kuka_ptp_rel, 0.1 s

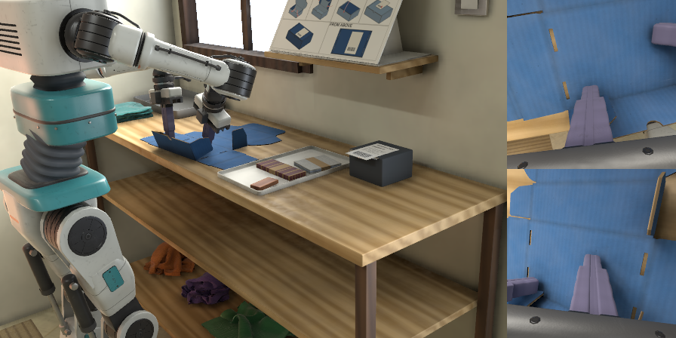R joints 64 28 -89 91 73 -49 66, 480 20 817, 15 50 -85, -2 -86 -51, 0. L joints 50 35 -62 100 68 -92 54, 420 129 825, -8 -15 -98, -3 -99 15, 0. Torso joints 391. Base. Camera -541 -1432 1350, 60 73 -33, 75 -65 -6

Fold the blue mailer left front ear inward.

R: PTP_REL {A1 0.02, A2 0.01, A3 -0.01, A4 0.10, A5 -0.10, A6 -0.03, A7 0.13}
L: PTP_REL {A1 1.72, A2 -1.20, A3 0.44, A4 -4.89, A5 0.33, A6 -0.05, A7 -3.48}
L: GRIP(0.4)
